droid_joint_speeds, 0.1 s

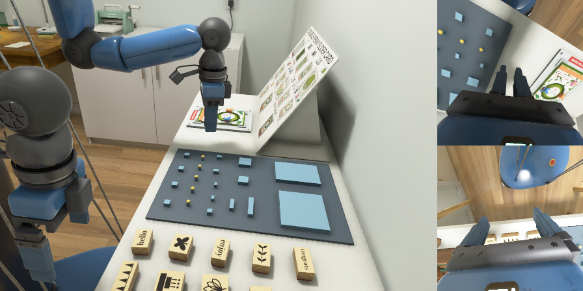R joints 0 -30 130 0 -105 0, 230 -216 869, -9 0 -100, 0 100 0, 94. L joints -5 -2 108 0 -107 15, 415 189 869, -1 1 -100, -18 98 1, 19. Torso joints 741. Base. Camera 461 -508 1226, -3 86 -52, 100 6 4

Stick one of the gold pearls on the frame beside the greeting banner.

[-0.01, 0.00, 0.00, 0.00, 0.00, 0.01, 0.00, -0.52, 0.04, -0.20, -0.03, 0.22, 0.31, 0.80, 0.000, 0.000, 0.000, 0.00]
